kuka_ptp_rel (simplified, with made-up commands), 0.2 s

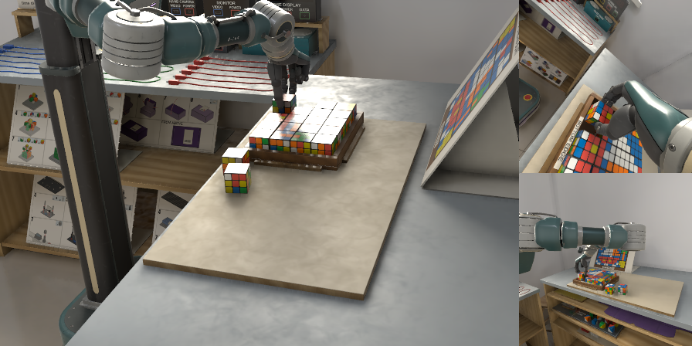R joints 82 43 -95 113 98 -48 -30, 427 14 82, 0 2 -100, -4 100 2, 38, tips 15 21 124, 24 73 125, 6 73 126, -10 42 56, -22 42 51. Torso joints 637. Base. Camera 942 -1360 657, -35 82 -46, 93 36 -6

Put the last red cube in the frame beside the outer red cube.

PTP_REL {A1 -0.76, A2 -0.31, A3 -1.30, A4 -0.68, A5 -0.70, A6 1.43, A7 -0.68}
GRIP(23.0)
SET_torso({t1 1.6})
